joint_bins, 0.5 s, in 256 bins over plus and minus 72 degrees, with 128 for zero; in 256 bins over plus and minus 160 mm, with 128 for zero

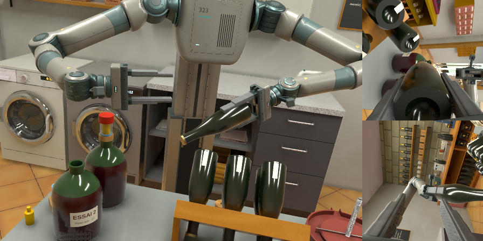R joints 24 65 -38 106 -20 60 -7, 483 -218 476, 0 100 4, 0 4 -100, 65. L joints 68 48 -106 132 -8 -19 -16, 461 -16 371, 29 -89 -35, 18 -31 93, 69. Torso joints 924. Base. Camera 1408 -347 744, -91 18 -37, 15 98 9

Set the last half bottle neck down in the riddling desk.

128 128 128 128 128 128 128 130 124 104 126 133 145 66 130 117 128 128 128 128
